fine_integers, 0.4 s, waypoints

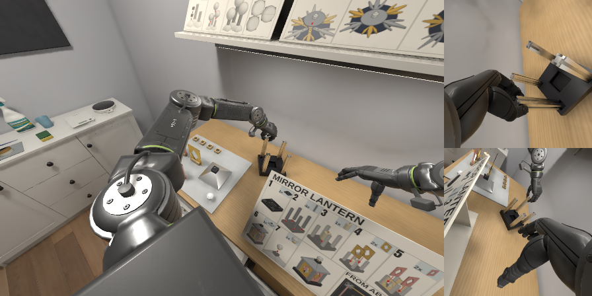R 579 0 241, 0 0 -100, 20 98 0, 81, tips 13 -10 103, 18 89 104, 3 90 105, -11 90 102, -24 88 86. L 643 376 166, 25 23 -94, -68 73 0, 13, tips 13 -26 104, 17 -51 105, 3 -51 105, -11 -46 103, -23 -47 92. Base. Head 52 44. Camera 107 66 654, 45 57 -69, 78 -62 0
57927,33,24132,-3210,-31222,53,8060,1256,-1040,10328,1773,8901,10426,333,8964,10527,-1053,8993,10217,-2365,8786,8575,64308,37633,16580,-10355,26162,1801,1287,1307,-2571,10424,1728,-5116,10541,299,-5119,10522,-1063,-4553,10260,-2313,-4746,9196,0,0,0,9003,7605

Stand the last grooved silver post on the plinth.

57898,12,24138,-3210,-31224,53,8060,1252,-1034,10330,1776,8898,10428,330,8961,10529,-1056,8989,10218,-2367,8783,8577,64268,37608,16316,-10227,26391,1870,2,1358,-3973,10019,1726,-4127,10179,313,-4706,10395,-1064,-4547,10261,-2303,-4788,9198,-6,-1,0,8998,7604
